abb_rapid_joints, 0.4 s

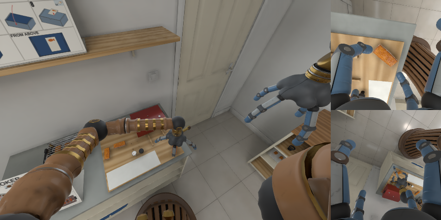R joints 104 95 -64 136 113 -104 -54, 355 -481 529, 0 0 -100, 0 100 0, 195, tips 0 -110 179, 109 0 179, 0 109 179, -109 0 179. L joints 13 59 -100 100 58 -86 163, 489 -131 72, 0 0 -100, -31 -95 0, 195, tips 0 141 158, 60 0 179, 0 -140 161, -60 0 179. Torso joints 524. Base. Camera 113 -14 906, 66 -8 -75, -12 -99 0
T_ROB_R: MoveAbsJ [104.3,95.1,-63.8,136.4,112.6,-103.7,-54.0], vmax, fine, tool0;
T_ROB_R: g_MoveTo 195.4;
T_ROB_R: Set_thumb [0.0,-109.6,178.9];
T_ROB_R: Set_index [109.4,0.0,179.0];
T_ROB_R: Set_middle [0.0,109.4,179.0];
T_ROB_R: Set_ring [-109.4,0.0,179.0];
T_ROB_L: MoveAbsJ [12.5,59.0,-100.2,99.7,57.7,-86.2,163.2], vmax, fine, tool0;
T_ROB_L: g_MoveTo 195.4;
T_ROB_L: Set_thumb [0.0,141.1,158.0];
T_ROB_L: Set_index [59.9,-0.1,179.1];
T_ROB_L: Set_middle [0.0,-140.3,160.5];
T_ROB_L: Set_ring [-60.2,0.1,179.2];
Set_torso [523.9];
Set_base [0.0,0.0,0.0];

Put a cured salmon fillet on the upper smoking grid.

T_ROB_L: MoveAbsJ [12.0,57.3,-102.1,96.1,56.0,-83.1,161.8], vmax, fine, tool0;
T_ROB_L: g_MoveTo 195.0;
T_ROB_L: Set_thumb [0.0,141.2,157.9];
T_ROB_L: Set_index [60.0,-0.1,179.1];
T_ROB_L: Set_ring [-60.5,0.1,179.4];
Set_base [0.1,-0.1,0.0];
